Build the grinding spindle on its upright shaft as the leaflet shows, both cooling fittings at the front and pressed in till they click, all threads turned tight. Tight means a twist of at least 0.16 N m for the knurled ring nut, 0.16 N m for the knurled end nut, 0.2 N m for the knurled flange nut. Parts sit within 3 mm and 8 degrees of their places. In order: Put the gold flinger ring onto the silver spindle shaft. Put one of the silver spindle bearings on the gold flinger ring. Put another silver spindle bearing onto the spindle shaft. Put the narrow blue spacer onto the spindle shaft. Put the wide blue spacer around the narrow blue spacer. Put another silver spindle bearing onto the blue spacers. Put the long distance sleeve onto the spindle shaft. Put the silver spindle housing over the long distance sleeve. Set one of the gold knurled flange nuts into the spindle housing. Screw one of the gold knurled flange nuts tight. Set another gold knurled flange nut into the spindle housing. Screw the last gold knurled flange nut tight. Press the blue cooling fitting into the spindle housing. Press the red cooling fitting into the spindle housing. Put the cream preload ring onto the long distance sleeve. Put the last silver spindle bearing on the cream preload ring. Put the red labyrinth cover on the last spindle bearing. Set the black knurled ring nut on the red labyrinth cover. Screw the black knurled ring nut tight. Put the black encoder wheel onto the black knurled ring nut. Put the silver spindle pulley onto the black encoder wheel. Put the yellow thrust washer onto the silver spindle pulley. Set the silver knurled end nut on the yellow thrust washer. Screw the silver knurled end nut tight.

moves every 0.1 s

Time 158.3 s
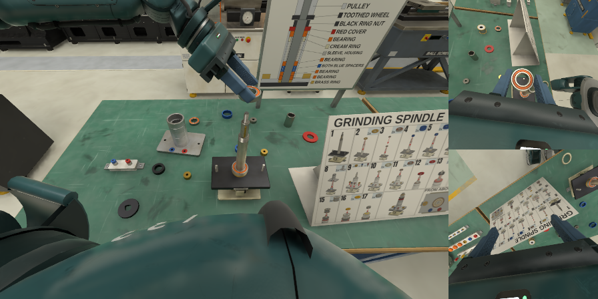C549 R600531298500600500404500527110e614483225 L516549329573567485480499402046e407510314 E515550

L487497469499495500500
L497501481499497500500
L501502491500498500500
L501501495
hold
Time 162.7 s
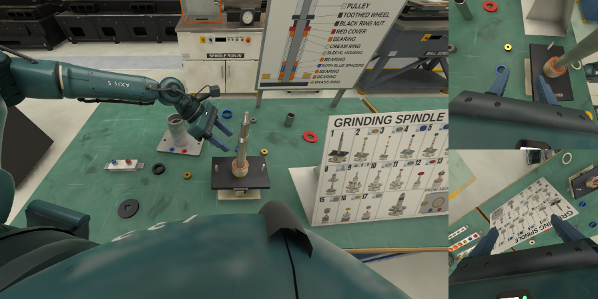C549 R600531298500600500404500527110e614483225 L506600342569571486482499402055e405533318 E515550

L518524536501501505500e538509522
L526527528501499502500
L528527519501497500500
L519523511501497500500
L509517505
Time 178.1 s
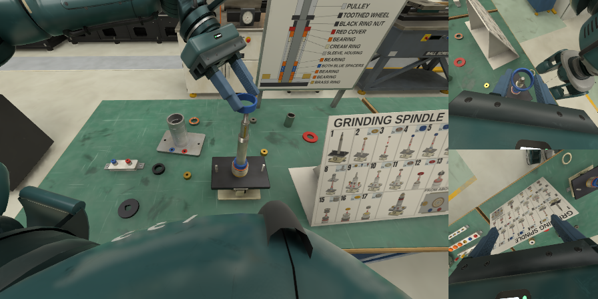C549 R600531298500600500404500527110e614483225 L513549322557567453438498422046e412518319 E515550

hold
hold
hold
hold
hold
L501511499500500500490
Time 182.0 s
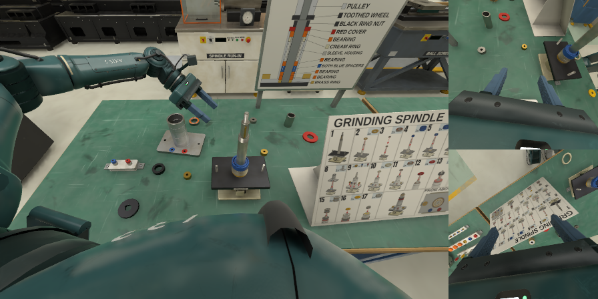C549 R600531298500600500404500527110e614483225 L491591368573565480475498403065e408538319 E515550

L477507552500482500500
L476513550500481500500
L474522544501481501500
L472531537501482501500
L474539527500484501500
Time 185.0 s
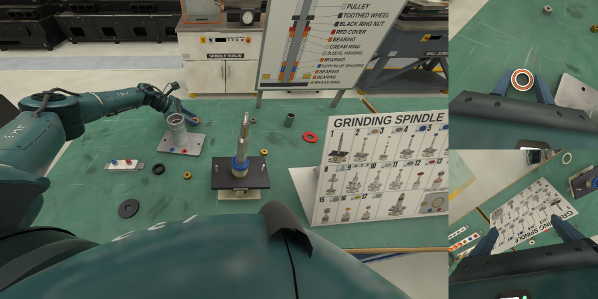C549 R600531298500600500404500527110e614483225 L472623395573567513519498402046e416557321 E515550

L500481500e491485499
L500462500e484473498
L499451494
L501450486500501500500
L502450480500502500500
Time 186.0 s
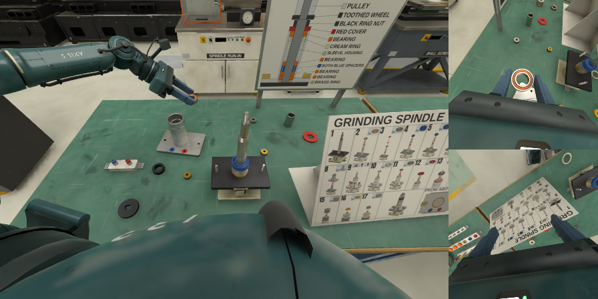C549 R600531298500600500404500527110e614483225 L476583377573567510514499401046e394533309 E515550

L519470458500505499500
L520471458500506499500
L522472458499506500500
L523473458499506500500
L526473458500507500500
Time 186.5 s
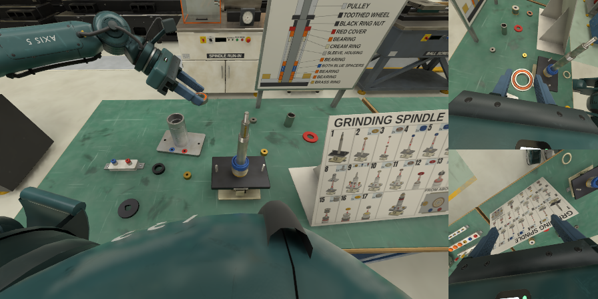C549 R600531298500600500404500527110e614483225 L488565351574567501503498400046e389527303 E515550

L527474460500507500500
L529475460500507500500e508484505
L531477461500507499500e511482507
L533479462500507499500
L531482466499507500500
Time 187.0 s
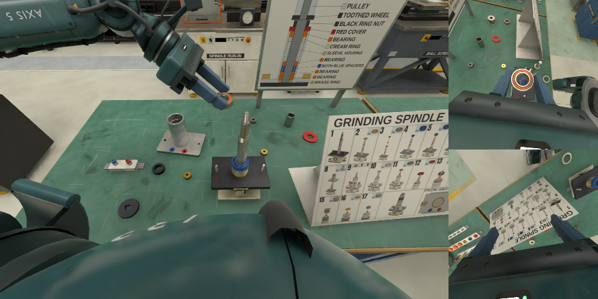C549 R600531298500600500404500527110e614483225 L505552329574567492490499400046e394518306 E515550

L525489476499505500500
L518496486
L511499493500501499500
L506500496
hold
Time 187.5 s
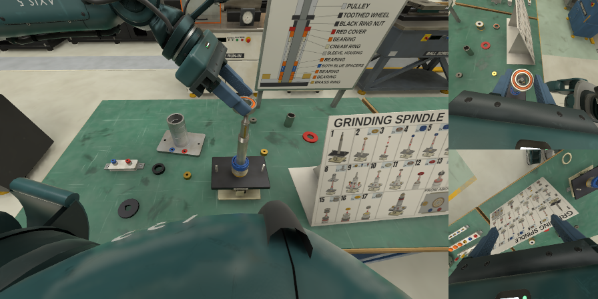C549 R600531298500600500404500527110e614483225 L514550321573567488485498401046e400515310 E515550

hold
hold
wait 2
L502509500501500500490
L504519500
L503521500
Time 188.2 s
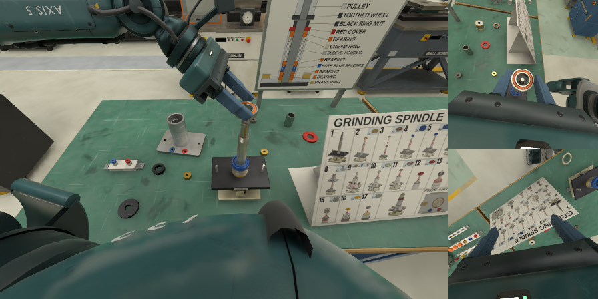C549 R600531298500600500404500527110e614483225 L515554321574567488485499401046e401516311 E515550

L501518500
L500514500
L499513500e500500500
L499516500e501502501
L500518500
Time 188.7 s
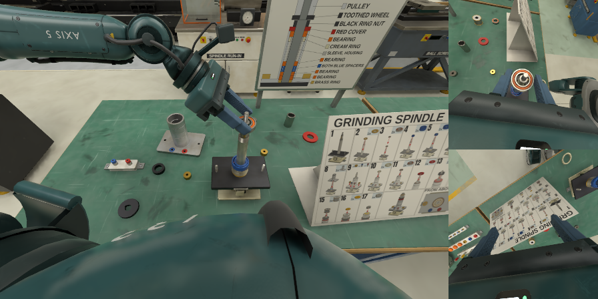C549 R600531298500600500404500527110e614483225 L515563321574567488485499401046e401518312 E515550

L500516500
L500513500
L500514500
L500518500
L500528501
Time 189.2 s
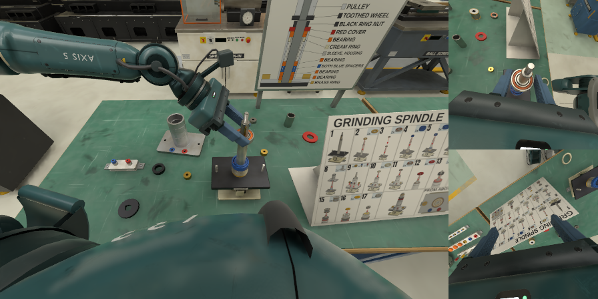C549 R600531298500600500404500527110e614483225 L515572321574567488485499401046e402521314 E515550

L499537501
L500539501e505512506
L500538501e508511507
L500528501
L499518501
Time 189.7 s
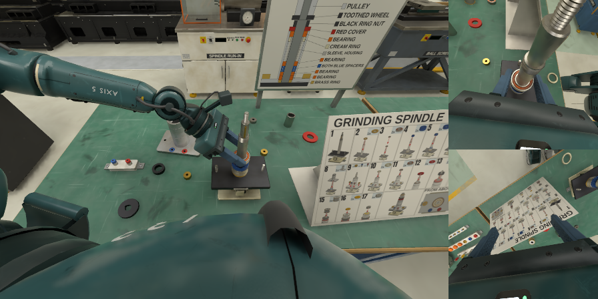C549 R600531298500600500404500527110e614483225 L515591321574566488485499401046e405528317 E515550

L499509501
L500503501
hold
hold
L500500501500500500510
L500500501500500500509
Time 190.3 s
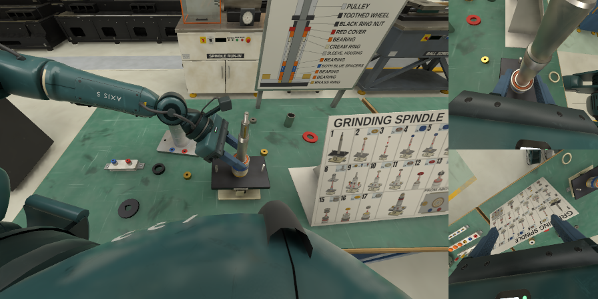C549 R600531298500600500404500527110e614483225 L515593321574567488485499401047e405529317 E515550

hold
L500500499
hold
hold
hold
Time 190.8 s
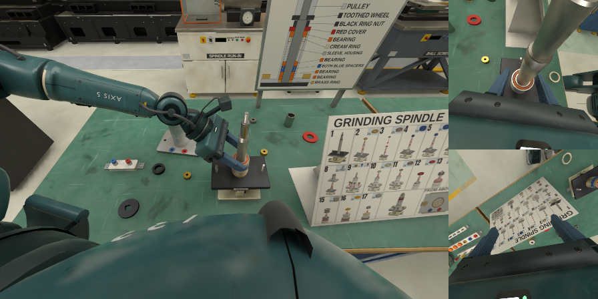C549 R600531298500600500404500527110e614483225 L515593321574567488485499401055e405529317 E515550

L488488504500498500500
L476476510500495500500
L476472517500490499500
L482473524500485499496
L486476528500482499500
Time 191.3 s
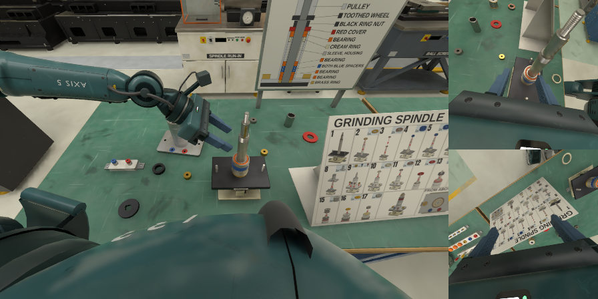C549 R600531298500600500404500527110e614483225 L505581330575566502504499400055e395526308 E515550

L487479530500481499500
L488488535500481498500e496490493
L490498542501482497500e501493499
L493509547502484496500
L496520549502486496500e509511512
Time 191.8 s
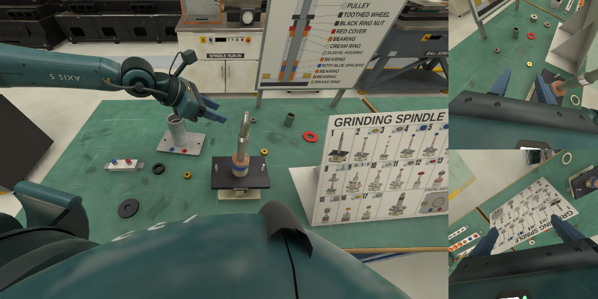C549 R600531298500600500404500527110e614483225 L500579352574561528536499407051e393522306 E515550

L498528548502489496500
L501531546502492496500e516519518
L506532544502493496500e520524520
L512533542502493497500
L522529539502493497500
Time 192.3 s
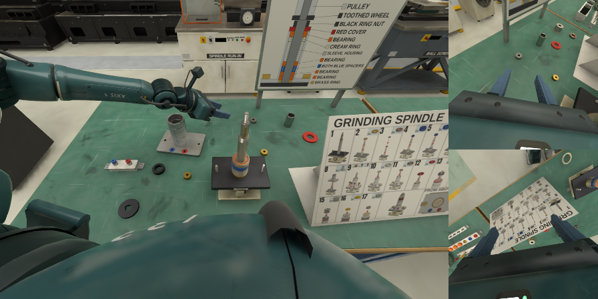C549 R600531298500600500404500527110e614483225 L504596376572556541550499413051e404534317 E515550

L532524536502493498500
L540518529501494499500
L546513522500494500500
L550506516500495501500
L552502511500496501500e547517511
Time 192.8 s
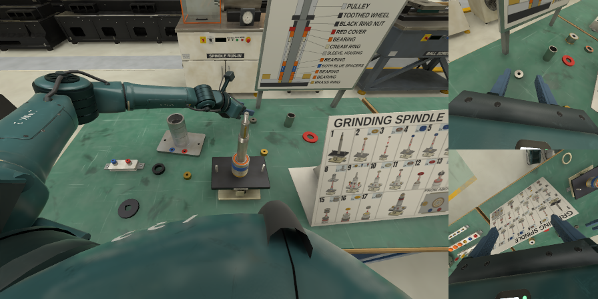C549 R600531298500600500404500527110e614483225 L528603389568555548558499418051e426549326 E515550

L554499506500496501500e550511509
L555497503499496502500e552506506
L555497503499497502500e556503503
L555498502499497502500e557501498
L553500502499497502500e559501493
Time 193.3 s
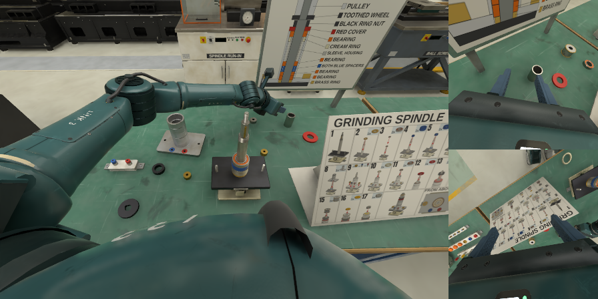C549 R600531298500600500404500527110e614482225 L557602391564558551563500422051e455552329 E515550

L549503501499497501500e560503489
L536507501499498501500
L522510500
L511508500
L506505499
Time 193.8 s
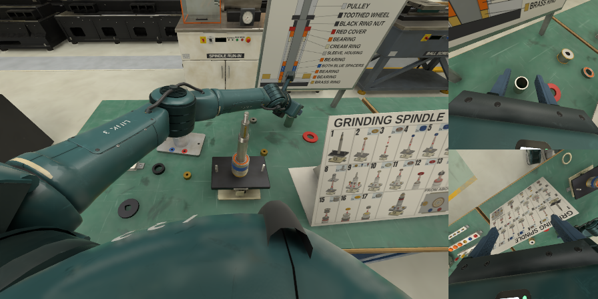C549 R600531298500600500404500527110e614483225 L571606391562559552565500424051e477554323 E515550

L503502500500499500500
hold
hold
hold
hold
L500510500
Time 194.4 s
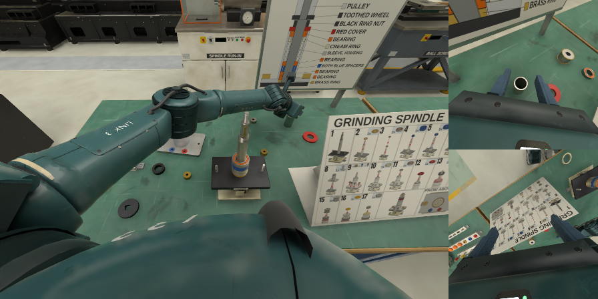C549 R600531298500600500404500527110e614483225 L572607392561559553565500424051e478555322 E515550

L500520500
L500522500
L501517500
L500510500
hold
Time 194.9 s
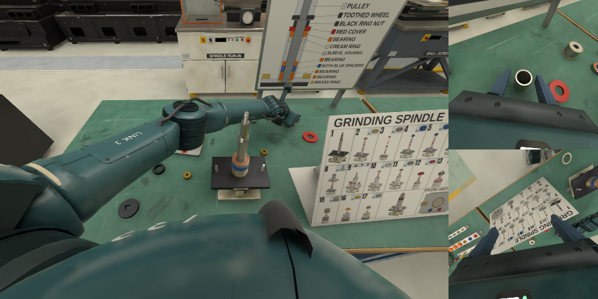C549 R600531298500600500404500527110e614483225 L572615392561559553565500424051e482560319 E515550

hold
L500500500500500500477
hold
hold
hold
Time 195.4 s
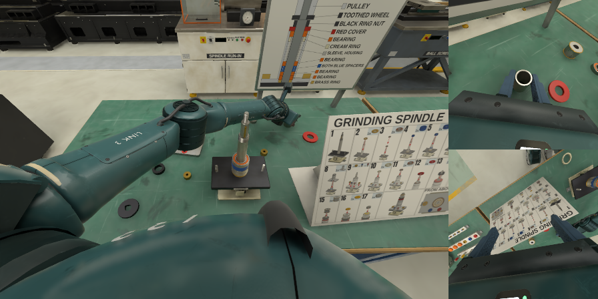C549 R600531298500600500404500527110e614483225 L572615392561559553565500424032e482560319 E515550

hold
hold
L500500500500500500493
L500500500500500500504
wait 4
L500482500
L499462500
L493450498500502500500
L487448495500504500500
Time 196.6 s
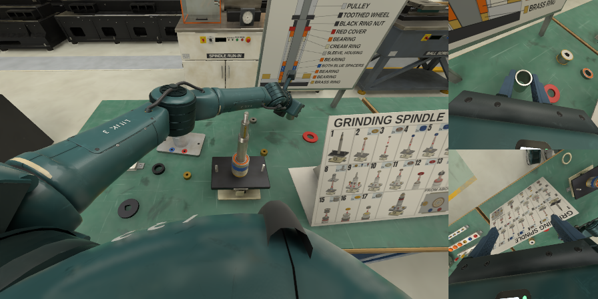C549 R600531298500600500404500527110e614483225 L571602391562559552565500424032e475552324 E515550

L481448493500505500500
L477451489500505500500
L472456483500506500500
L468461478499506500500e452475506
L466466474499506500500e450477501
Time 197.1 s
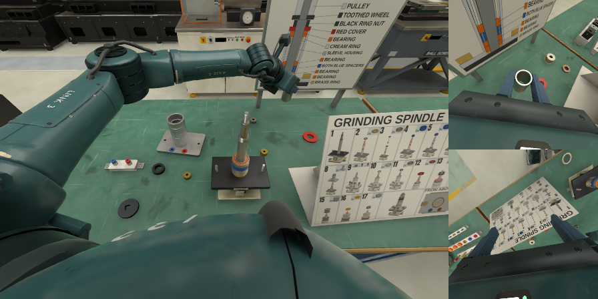C549 R600531298500600500404500527110e614483225 L557577384566560546557500418032e451538330 E515550

L465470470500506500500e452483498
L465473467500506500500e452486494
L464475466500506500500e454487491
L464476464500507500500e456487488
L464477463499507500500
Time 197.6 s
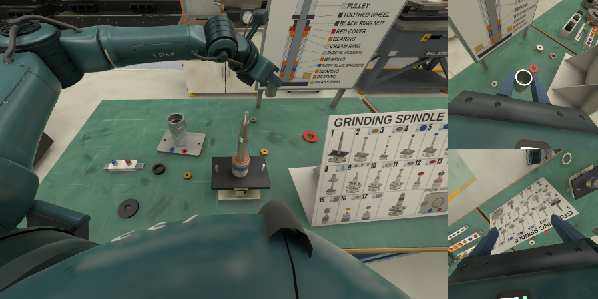C549 R600531298500600500404500527110e614483225 L537562366571559538548500412032e425529327 E515550

L466477462499507500500
L467478461500508500500
L467479460500508500500
L467481459500508500500
L468481458500508500500e466496474
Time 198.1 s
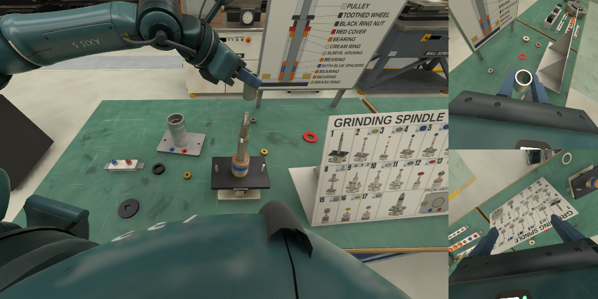C549 R600531298500600500404500527110e614483225 L518551344575559528535500406032e403527316 E515550

L469481458499509500500e467497472
L470482457499509500500e469500471
L474484459500509500500e472501472
L483490468500507500500e481502480
L492495479500505500500
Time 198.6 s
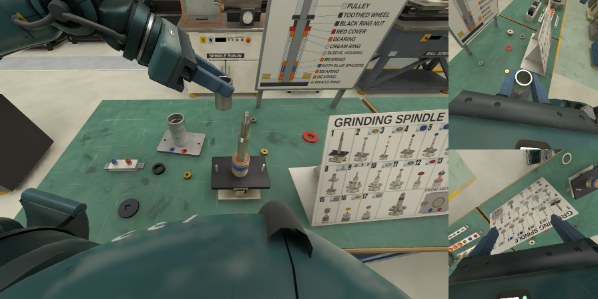C549 R600531298500600500404500527110e614483225 L503542323579560517522500402032e388526301 E515550

L498498489
L500499495
L500499498499501499500
hold
hold
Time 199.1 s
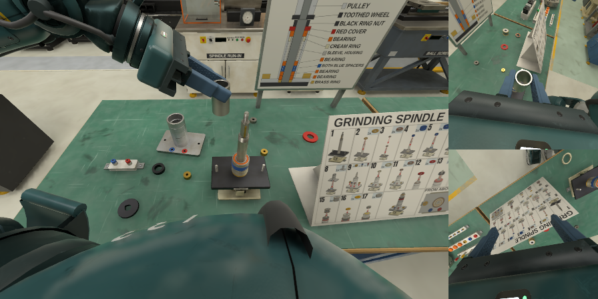C549 R600531298500600500404500527110e614483225 L503541320579559514518499402032e387527300 E515550

L500500500
hold
hold
L513500502500500500490
L526500504
L530500505
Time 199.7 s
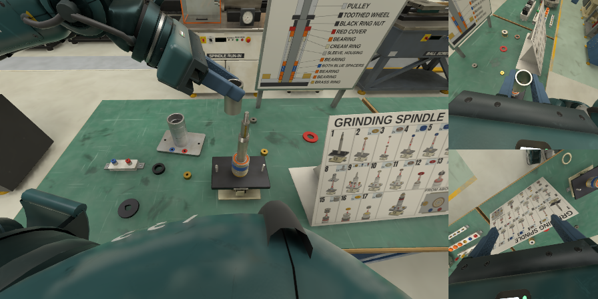C549 R600531298500600500404500527110e614483225 L510542321579560514518498402032e392525305 E515550

L526501505
L515510502
L504518500
L499520499
L499518500
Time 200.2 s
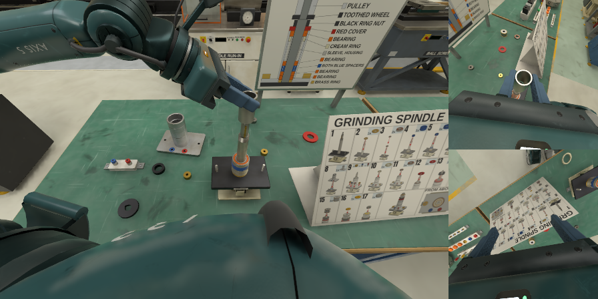C549 R600531298500600500404500527110e614483225 L515549321579559514518499402032e397526311 E515550

L500516500
L500515500
L500517500e500504500
L500519500e499505500
L500516499e500506500
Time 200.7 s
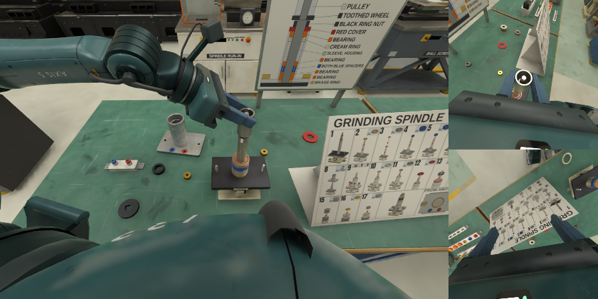C549 R600531298500600500404500527110e614483225 L515559321579559514518498402032e397529311 E515550

L499514499e498505499
L499518500
L500528500
L500537500
L500541500
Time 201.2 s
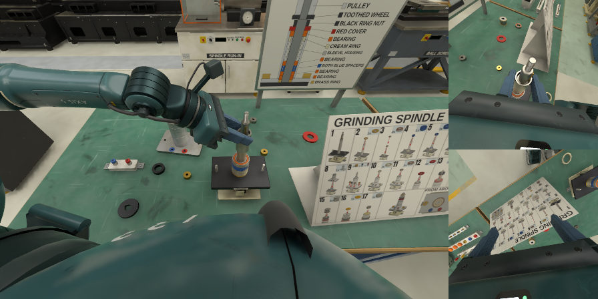C549 R600531298500600500404500527110e614483225 L515574321579559514518498402032e397535311 E515550

L499533500
L499521499
L500511499
hold
L499502500500500501500
hold
L499502500500500501510
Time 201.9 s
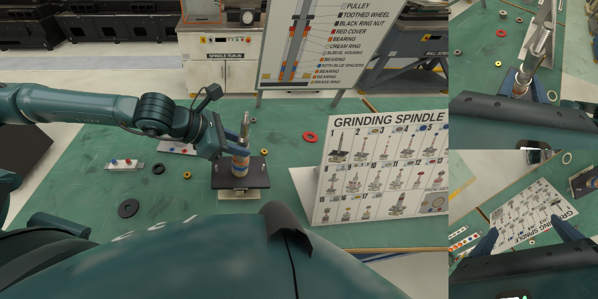C549 R600531298500600500404500527110e614483225 L515582321580559514518499402032e397541311 E515550

hold
hold
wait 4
L500500500500500500500
hold
hold
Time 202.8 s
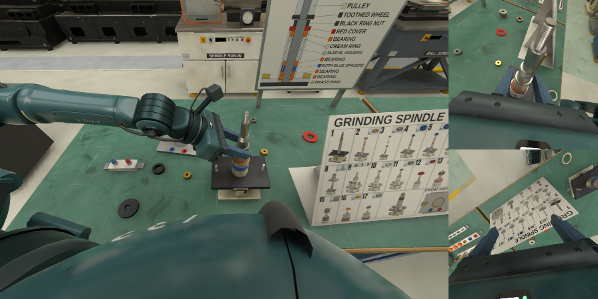C549 R600531298500600500404500527110e614483225 L515582321579559514518499402042e397541311 E515550

L487488499e487490489
L475476500500499500500e475482478
Re500499500 L472466507500496499500e475482474
L474462516500494499533
L473462523500495500500
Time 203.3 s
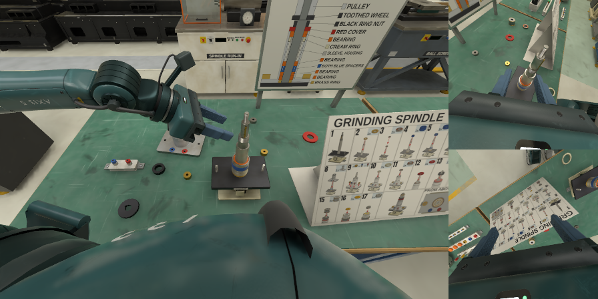C549 R600531298500600500404500527110e614483225 L502567326579558519525499403052e387534301 E515550

L470468526500496501500
L465474527499498502500
L462480527499499503500
L460485528499500503500
L459490529499502503500
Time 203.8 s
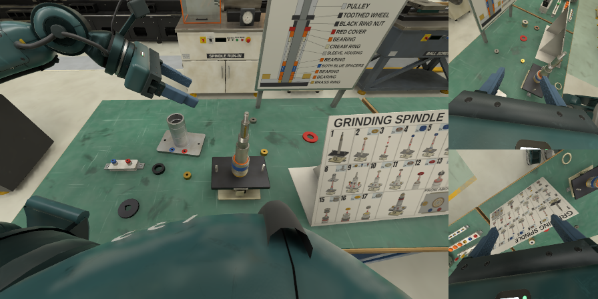C549 R600531298500600500404500527110e614483225 L482555341576562521527499404075e379533290 E515550

L459496530499503504500
L462504530499504504500
L468517530500506503500
L476530528500508503500
L487541524500509502500
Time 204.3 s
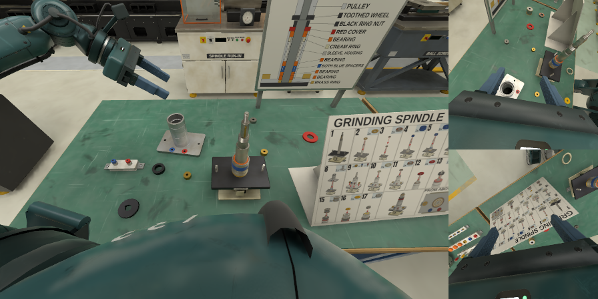C549 R600531298500600500404500527110e614483225 L465563357574567511516499401075e380535290 E515550

Re500500499 L496546519500509501500e510504518
L500548514500509501500
L501544511501507501500
L500535507501504501500
L500523504500502500500
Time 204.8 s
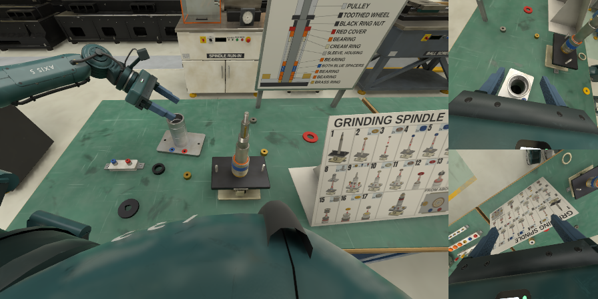C549 R600531298500600500404500527110e614482225 L464586363574567501503499400075e385539299 E515550

L500513502500501500500
L500506501
L500502500
hold
hold
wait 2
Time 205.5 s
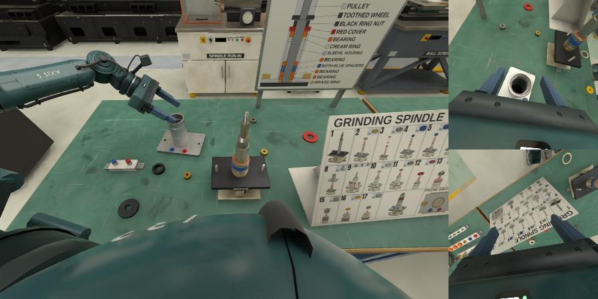C549 R600531298500600500404500527110e614482225 L464589364574567501502499400075e386540300 E515550

L500510500
L500521500
L500528500
L500529501
L500525500
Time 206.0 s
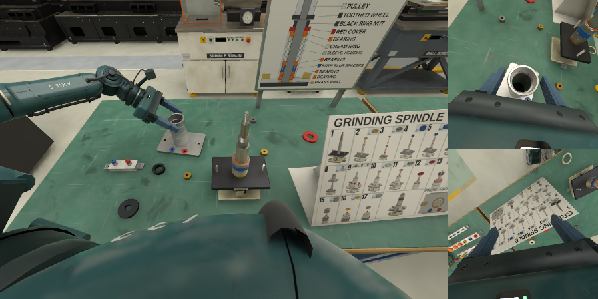C549 R600531298500600500404500527110e614482225 L464599364574567501502499400075e387543301 E515550

L500517500
L499509500
hold
hold
L500500500500500500474
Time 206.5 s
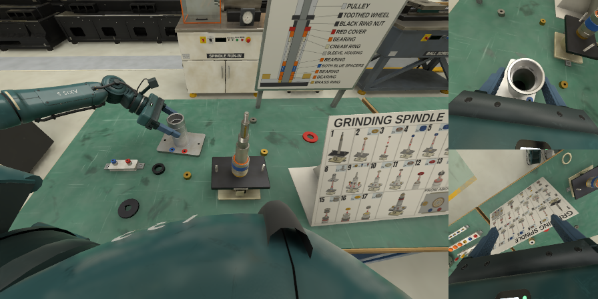C549 R600531298500600500404500527110e614482225 L464604364574567501502499400075e388545301 E515550

hold
hold
hold
hold
hold
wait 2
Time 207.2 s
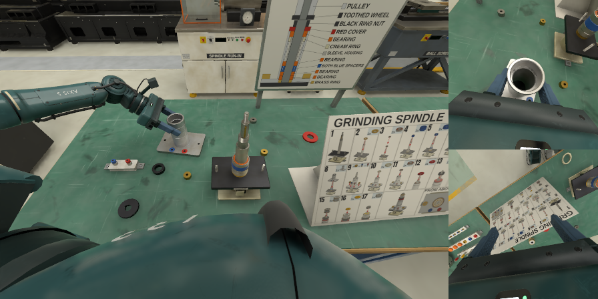C549 R600531298500600500404500527110e614483225 L464604364574567501502499400058e388545301 E515550

L500482500
L501463500e495485496
L506447498
L510444492501499499500
L514445489501497499500
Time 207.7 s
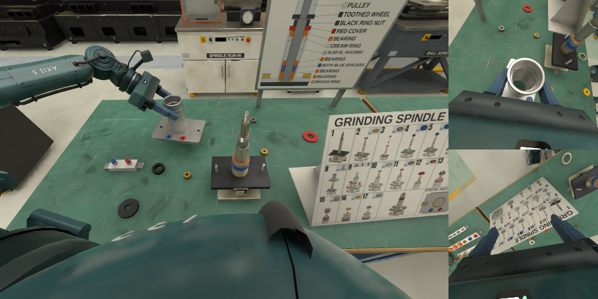C549 R600531298500600500404500527110e614482225 L467583362573568502504499400058e385538299 E515550

L517448487500497499500
L519449485500497499500
L520450484501496499500
L521451484501496499500
L521452484500497499500
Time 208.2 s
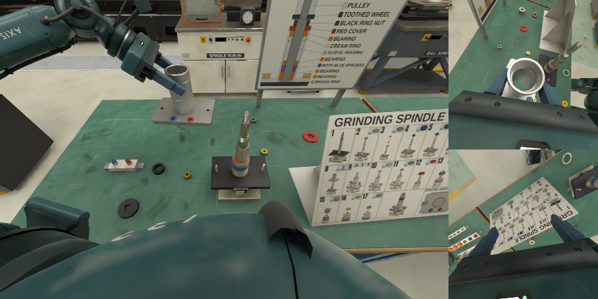C549 R600531298500600500404500527110e614482225 L478556353573568508511499401058e384532297 E515550

L522453483500497499500e505484505
L523454482500496499500
L524456481501496499500
L524461481501496499500
L518470485
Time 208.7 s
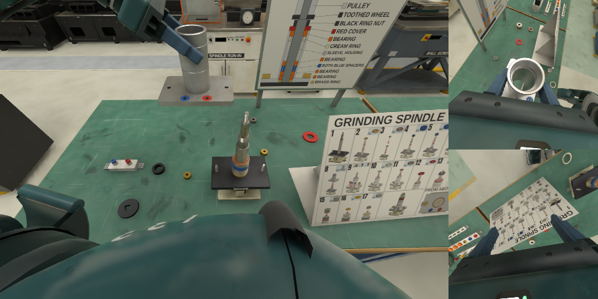C549 R600531298500600500404500527110e614482225 L491534344573567513518499402058e389524302 E515550

L512479490500499499500
L506488495
L503493497
hold
L500497499
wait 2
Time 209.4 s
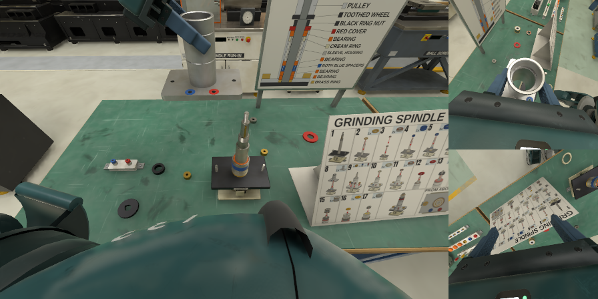C549 R600531298500600500404500527110e614482225 L493530341573567513518499402058e391521303 E515550

hold
L507498493
L516499485
L524499478e509490506
L528499475e512487508
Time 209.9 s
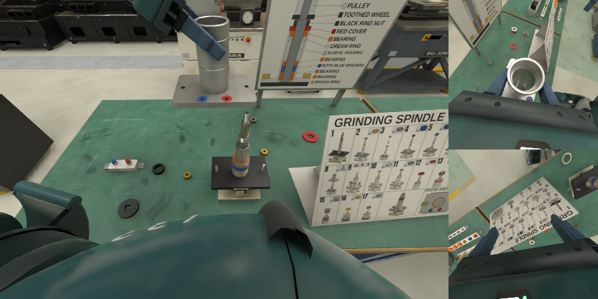C549 R600531298500600500404500527110e614482225 L501530334573567513519499402058e393519305 E515550

L530498474e515486510
L529499474e516486510
L527499476500501500500e517486510
L522501479e516488508
L512513488e507499505
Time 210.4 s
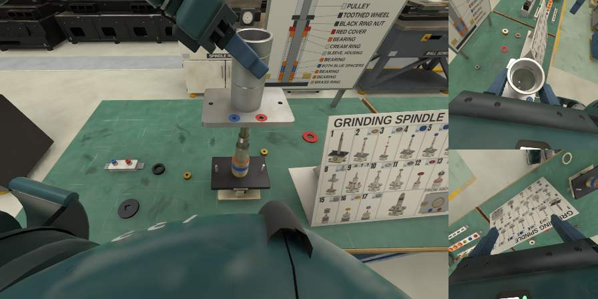C549 R600531298500600500404500527110e614482225 L516532322573567513518499402058e402512310 E515550

L503528496e499510503
L498540500e495514501
L498547500e495515501
L499548499
L499548499
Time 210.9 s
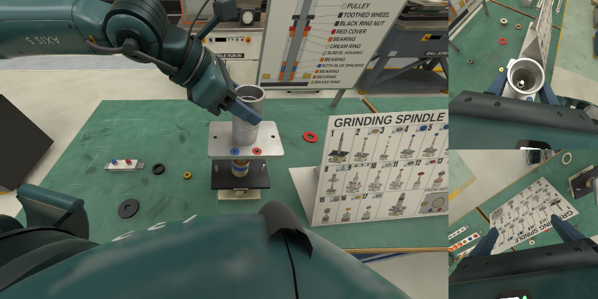C549 R600531298500600500404500527110e614482225 L516556322573567513518499402058e401519312 E515550

L498542500
L498534499
L499523498
L499514499
L499512500
